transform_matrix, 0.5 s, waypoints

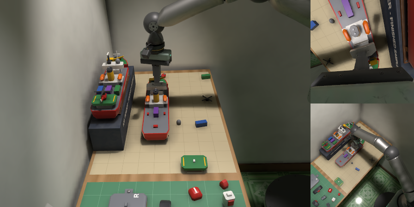R 713 -110 128, 1 -1 -100, 96 -26 1, 0. Camera 660 850 649, 6 -83 -55, -100 -3 -6
matrix: 0.263 0.965 0.005 0.713 0.965 -0.263 -0.006 -0.110 -0.004 0.007 -1.000 0.128; gripper: 0.000

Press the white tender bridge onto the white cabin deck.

matrix: 0.264 0.964 0.005 0.713 0.964 -0.264 -0.005 -0.111 -0.004 0.006 -1.000 0.116
